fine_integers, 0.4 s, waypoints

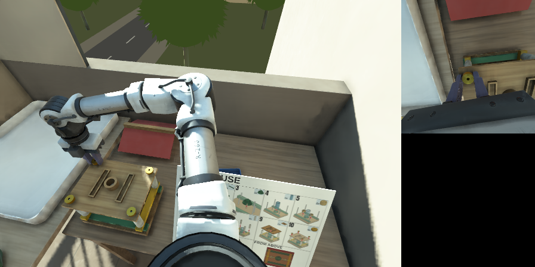R 592 408 174, 1 0 -100, 1 -100 0, 25. Base. Camera 249 6 712, 68 6 -73, 9 -100 0
59209,40796,17399,-31383,-113,-101,2452,0,0,0

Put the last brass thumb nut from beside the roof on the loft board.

59209,40883,17220,-28398,13232,30,3450,13,-3,1
